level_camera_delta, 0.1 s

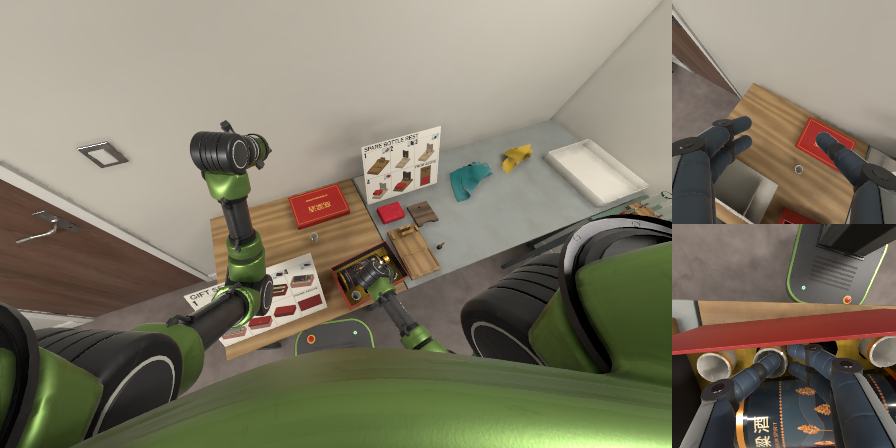R 174 937 230, 0 100 0, -89 0 -46, 8, tips 0 -13 145, 12 12 147, -12 12 146. L -250 486 450, -40 82 40, 71 0 71, 70, tips 0 44 145, 12 -43 146, -12 -42 147. Base. Camera 1783, 0 88 47, 100 0 0

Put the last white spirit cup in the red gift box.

R501490501500500500501t500500500i500500500m500500500 L500500500500500500501t500500500i500500500m500500500 B500500500
